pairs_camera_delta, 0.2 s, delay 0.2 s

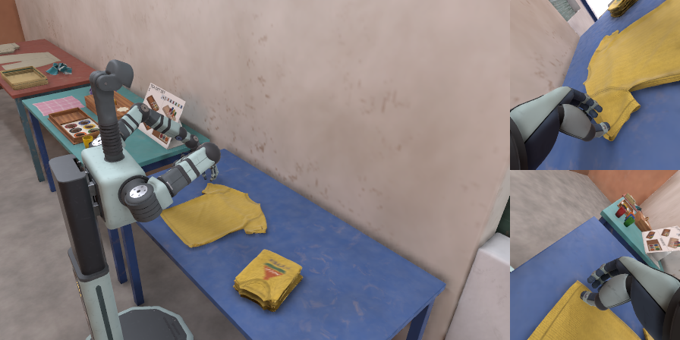R -415 154 1874, -8 91 41, -58 -38 72, 16, tips 13 25 104, 17 54 105, 3 54 105, -11 54 102. L -231 42 2077, -2 92 39, -92 -17 34, 20, tips 13 -23 104, 18 -56 105, 3 -56 105, -10 -56 102. Base. Camera 1151, 2 -86 -51

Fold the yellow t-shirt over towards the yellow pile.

R: position x=-5 y=+0 z=+7 rotation rx=-0.1 ry=-0.4 rz=-0.2 grip=+1 thumb thumb_x=+0 thumb_y=+1 thumb_z=+0 index index_x=+0 index_y=+0 index_z=+0 middle middle_x=+0 middle_y=+0 middle_z=-1 ring ring_x=+0 ring_y=+0 ring_z=+0 | L: position x=+7 y=+0 z=+6 rotation rx=+0.2 ry=-0.4 rz=-0.4 grip=-1 thumb thumb_x=+0 thumb_y=+1 thumb_z=+0 index index_x=+0 index_y=+0 index_z=+0 middle middle_x=+0 middle_y=+1 middle_z=+0 ring ring_x=+0 ring_y=+0 ring_z=+0 | base forward=+0 left=+0 turn_left=+0.0
